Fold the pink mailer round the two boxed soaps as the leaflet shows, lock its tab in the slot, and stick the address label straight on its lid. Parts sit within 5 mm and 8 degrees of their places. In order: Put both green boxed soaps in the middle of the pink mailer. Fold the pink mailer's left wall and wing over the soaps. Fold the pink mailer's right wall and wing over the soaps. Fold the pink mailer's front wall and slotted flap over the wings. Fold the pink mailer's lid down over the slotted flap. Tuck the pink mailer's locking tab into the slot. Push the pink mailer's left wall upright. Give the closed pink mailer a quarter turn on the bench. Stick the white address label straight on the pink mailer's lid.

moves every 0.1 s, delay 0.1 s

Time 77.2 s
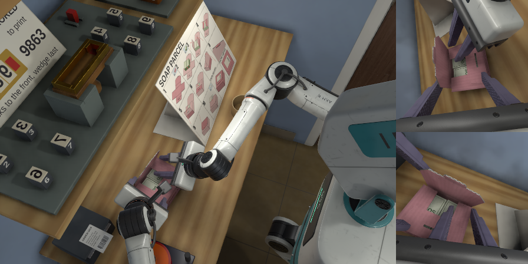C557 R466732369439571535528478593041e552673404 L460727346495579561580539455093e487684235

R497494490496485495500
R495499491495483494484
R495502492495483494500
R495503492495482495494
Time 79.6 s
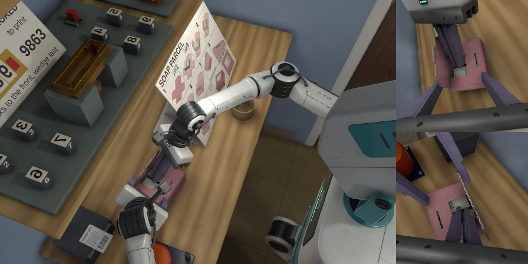C557 R463734359456586475450500587006e557683413 L460727346495579561580539455093e487684235

R508490506498501506500
R516496509496501512525e530504532
R520499511495501514500e537508535
R520499510494500514525e541512533
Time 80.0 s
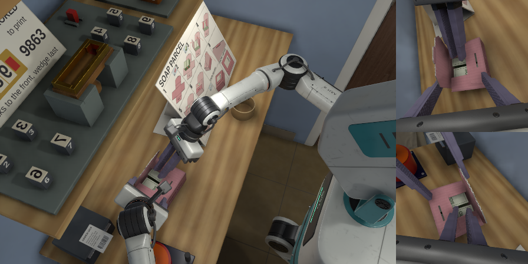C557 R468730362446579472451497587029e564682420 L460727346495579561580539455093e487684235

R520498510494500515500
R520499510495501514507
R517501507496500511500
R512505505497500508500
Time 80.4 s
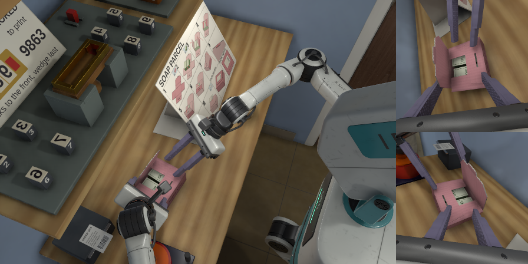C557 R477729367430564467453494588050e582688433 L460727346495579561580539455093e487684235

R506509503498500504500
R501510501
R499511501500500499500
hold
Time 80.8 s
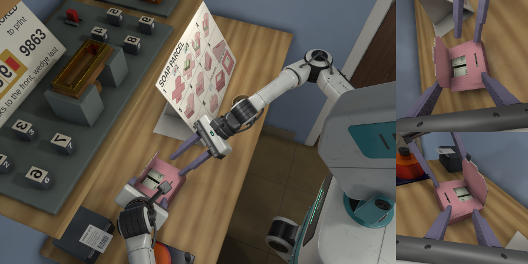C557 R479730367426557465453493588050e589692436 L460727346495579561580540455093e487684235

hold
L501511500499500500484
L502511499499500499478
L504512499498500498500
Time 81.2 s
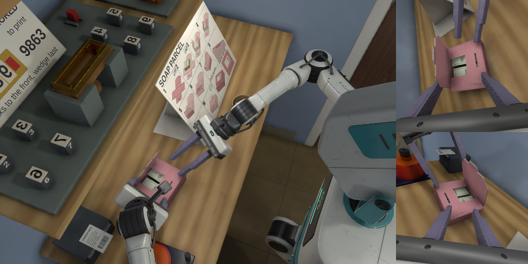C557 R479730367425556465453494588050e589693436 L460727346496579561580539455093e487684235

L504514498497500497500
L503515499496500495500
L501513500494500492500
L499510500490500483500
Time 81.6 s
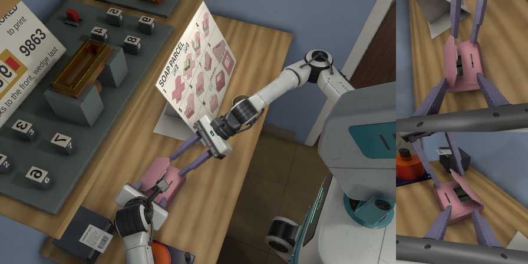C557 R479730367425556465453494588050e589693436 L462729345502582557583531453071e487684236

L500507500486500476500
R500510501507500495500 L501506500486500477500
R500509500512499492500 L501507500489500482500
R498510499513497490500 L501507500494500489500
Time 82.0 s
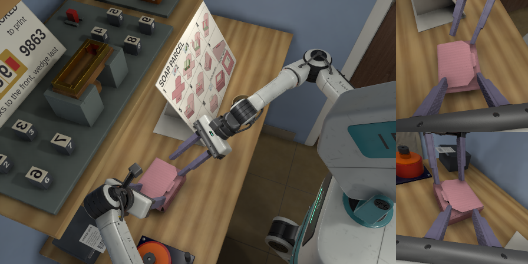C557 R479730367427560467453491588050e588692436 L462730345529586541587495450071e484683253

R497510499513494489500
R498511499512492488500
R499512499511491487500
R499512499510490487500
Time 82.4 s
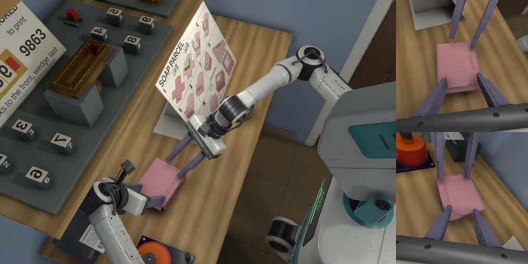C557 R478730366439574472443484581050e579685431 L462730345533586540586489451071e484683259

R499512499510488488500
R499512499510487490500
R499512499509486492500
R499512499507484493500
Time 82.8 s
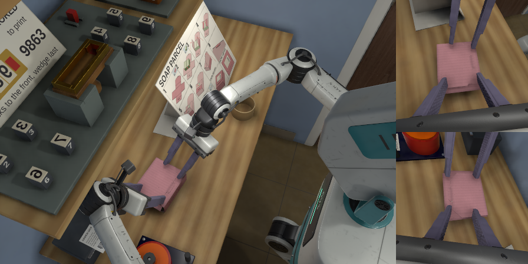C557 R477731364456585472428485568050e570680425 L462730345533586540586490451071e484683259

R500511499506484494500
R500511499506484496500
R501511500505484497500
R501511501504489498500
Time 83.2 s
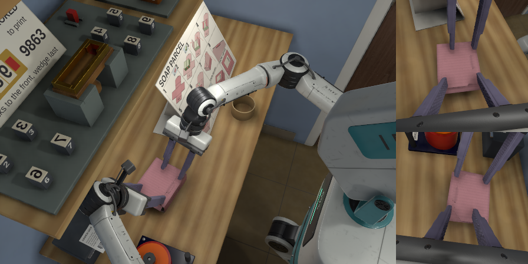C557 R476731363468589468414486548050e564680420 L462730345533586540586490451071e484683259

hold
hold
L503502511498500500521e501494510
L506498523499500501540
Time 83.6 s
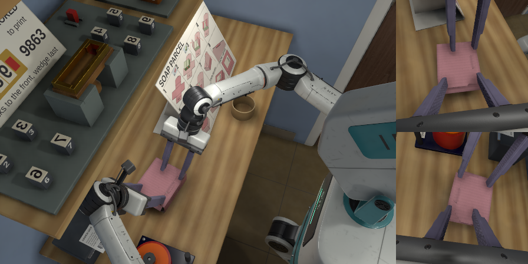C557 R476731362470590467411486543050e563681418 L462730345533586540587490451071e484683259

L510499533501501502540
L508503532502500503540
L504506520502500502532
L501509507501500501500
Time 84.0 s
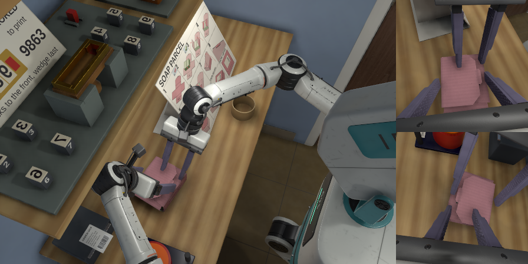C557 R476731362471590467411486543050e563680418 L466730358530587540587494450111e485681266

hold
L499503500
hold
hold
hold
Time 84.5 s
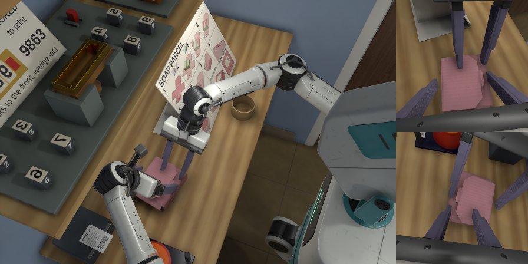C557 R476731362471590467411486543050e563680418 L466732358529586541587495450118e485682267

hold
R501509503505501505500 L500500502500501500491
R502508503507502509500 L500500502500503500487
R502508502506502508500e509496508 L500500502
R502509502504501504500e506496505 L500501501500501500474
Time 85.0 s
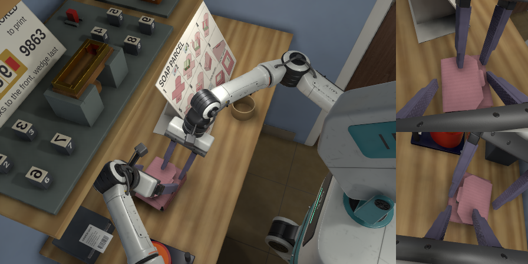C557 R477730363461588472413476544050e565679421 L466732359530586540585495448110e485682268

R502509502503500502500 L501501499
R501510502503499501500 L502501498
R501510502504500502500 L501501499
R502510502505500503500 L500500500499500499500
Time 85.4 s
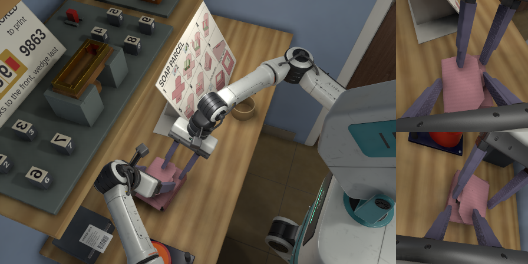C557 R477730363456586475415470543050e567678423 L466732359529586541586496448095e485682267

R503510501504500503500 L499500501
R503510501503500503500 L498500501
R502510501
L499501501
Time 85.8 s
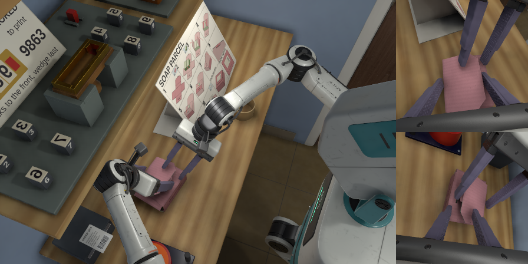C557 R477729362450583478418462543049e569677424 L465732359529587540585495448092e485682268

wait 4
L500501501
hold
hold
R501512502499500493500 L500501501500500500503
R500514502497500488500
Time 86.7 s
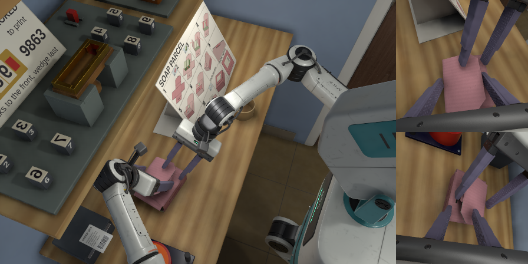C557 R477729362450584478418462543049e569677424 L465732359530587540585495448092e485682269

R500514503496500487500
R500514502496500488500 L501501500
R500514502497500489500
R500513502498499491500 L500501500500500499497
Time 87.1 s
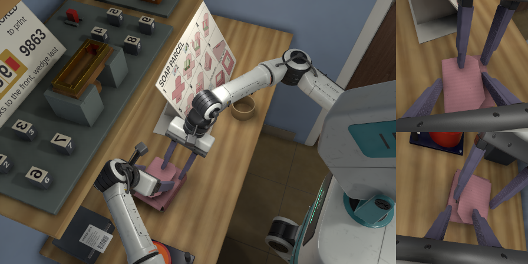C557 R477730363464589471413479545050e565678421 L466732359529587540585496448096e485682268

R501512502498499493500
R501512502499500495500 L499501501
L498501501
L498501501
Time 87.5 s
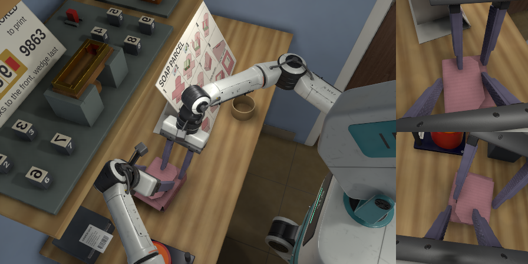C557 R476731363472590466411490545050e562680418 L466732359529587541586495448094e485682268

R501511502501500498500 L497501502
hold
R502511501501499497500 L497500502
R502511501 L497500502
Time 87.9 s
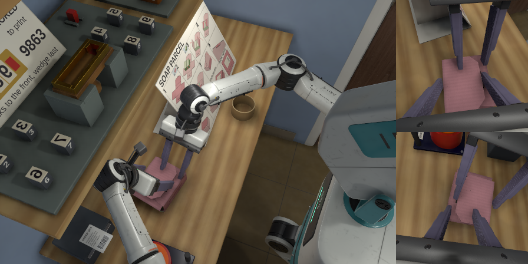C557 R476731363473590466412490546051e562680418 L465732360530586540585495448094e485682269

R502512501501499496500 L496500502
R503512501500499495500 L496500502500500500505
R503512500499499494500
R504512500499499494500 L496499502500499501508
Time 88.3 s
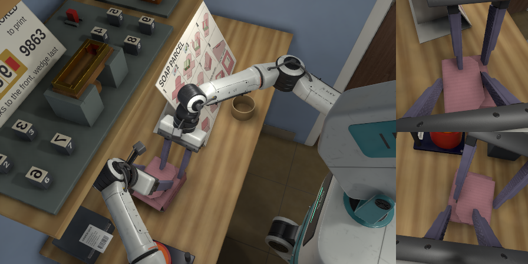C557 R476731363475590465411493546050e561680416 L465732360530587540585494448094e485682271

R503512501500499495500 L498500501
R503512501500500495500 L500501500500500500500
L500501500
hold
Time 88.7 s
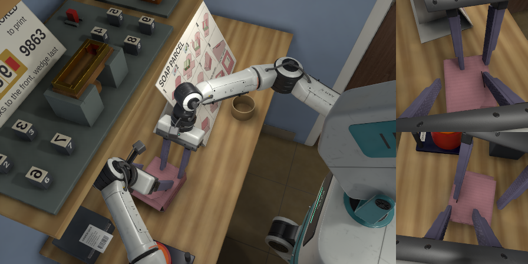C557 R476732363479591463411498545050e559680415 L464732360529587540586495448102e485682271

hold
hold
L499495500
L498491497501500500487
L492493483503500499500
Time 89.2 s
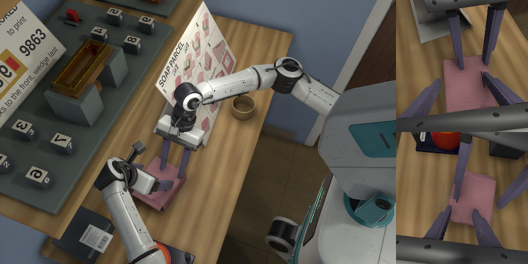C557 R476732363479591464411497545050e559680415 L464731360529587540586495448102e485681271

L484499467505500498473
L481502459507500498500
L482504459508501498474
L484510465508501497500
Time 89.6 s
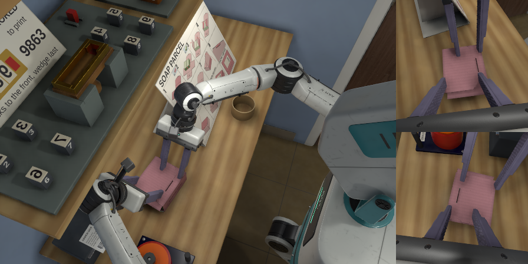C557 R476732363479591464411497545050e559680415 L459729348530583547586498448075e484684258

L488518473508500497495
L494521487506500497500
L499519499504500497500
L503512508
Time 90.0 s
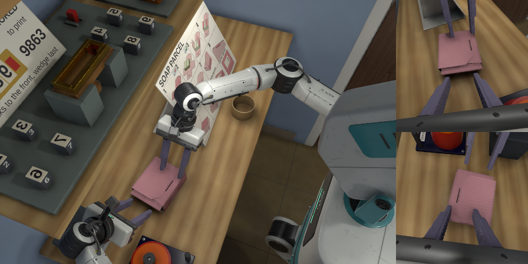C557 R476732363479591464411497545050e559680415 L454735336534576556585501448056e485691246

L506505511
L506501512
L505501511
L505500510
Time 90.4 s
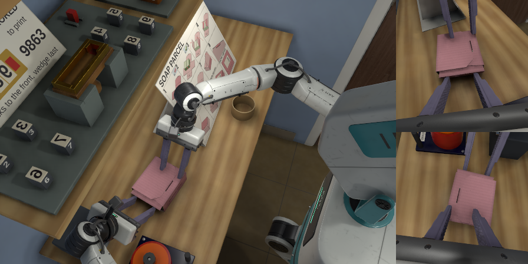C557 R476732363479591464411497545050e559680415 L456738340535574557585500448056e485693247

L504500508
L503500506
R502511500
R502506500 L500499500
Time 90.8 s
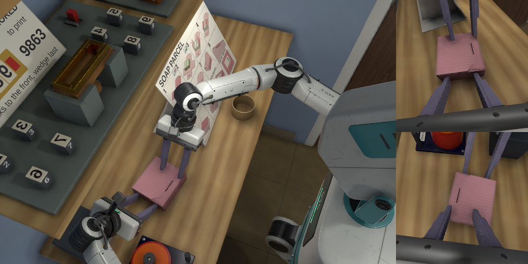C557 R476732363479591464411497545050e559680415 L457738342534575557586500448056e484692248

R502500500 L496497495
R502491500 L493490489
R500483498499500498539 L492481486
R490486491496502501500 L493478489
